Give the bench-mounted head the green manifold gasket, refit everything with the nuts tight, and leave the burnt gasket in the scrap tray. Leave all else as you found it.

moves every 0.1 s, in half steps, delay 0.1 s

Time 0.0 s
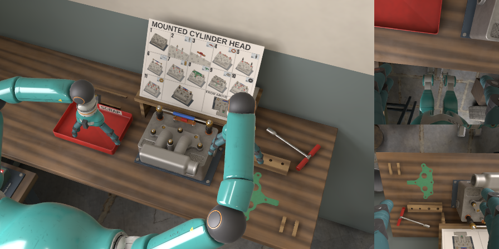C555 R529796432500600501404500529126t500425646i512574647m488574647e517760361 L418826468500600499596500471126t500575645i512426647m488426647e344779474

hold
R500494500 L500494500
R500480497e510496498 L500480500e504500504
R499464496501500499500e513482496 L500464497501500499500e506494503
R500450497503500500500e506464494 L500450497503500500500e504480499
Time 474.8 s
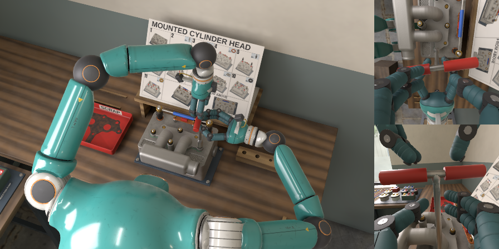C555 R507809470406500534534500594022t500480645i512519647m488519646e585823380 L506791470500600500507500600036t500527646i512474646m488474647e434728452

L500500506500380500500
L498500507500378500500
L497500505502378499500
L497504503502388499500e507480473
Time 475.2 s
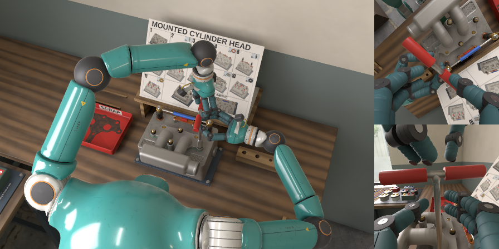C555 R507809470406500534534500594022t500480645i512519647m488519646e585823380 L506791472500600500435500576036t500527646i512474646m488474647e435724447

L498526501500430500500
L498546501500482500500
L500538500500546500500
L504512499500594500500
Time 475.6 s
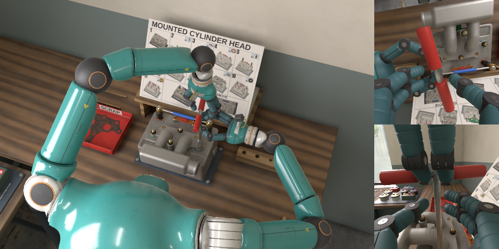C555 R507809470406500534534500594022t500480645i512519647m488519646e585823380 L505798472500600500423500564036t500527646i512474646m488474647e436725447

L503500495500616500500
L502500493500622500500e488518522
L500500494500622500500
L500498494498622501500
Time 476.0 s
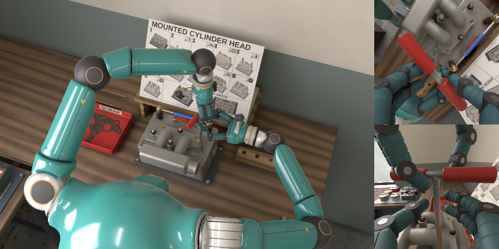C555 R507808470406500534534500594022t500480645i512519647m488519646e585823380 L506797470500600501500499600037t500527646i512473646m488474647e434729452

L499502496498622501500
L499500496500622500500
L496500495500620500500e492516517
L495500495500620500500
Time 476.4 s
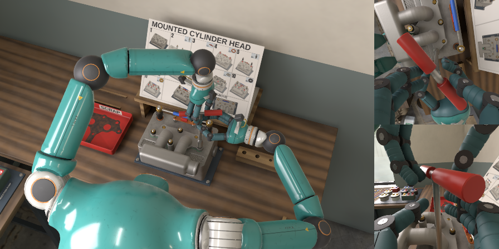C555 R507809470406500534534500594022t500480645i512519647m488519646e585823380 L506798469500600500578500562037t500527646i512473646m488474647e432734457

L493500498500620500500
L494498500500620500500
L494500500501622502500i500501500
L494500502500622500500
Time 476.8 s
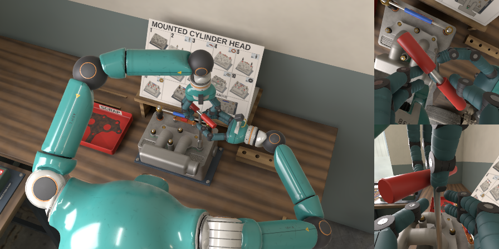C555 R507808470406500534534500594022t500480645i512519647m488519646e585823380 L504797469500600500597500478037t500527646i512473646m488474647e430739462

L497500503500622500500e495518512
L497500503500612500500i500502500
L497500503500572500500
hold
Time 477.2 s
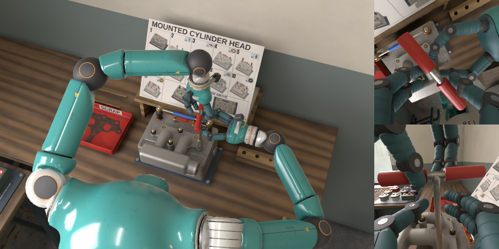C555 R507809470406500534534500594022t500480645i512519647m488519646e585823380 L503798470500600500556500417036t500527646i512474647m488474647e429743464

L500500500500504500500
hold
L502500499500492500500
L503498497500450500500
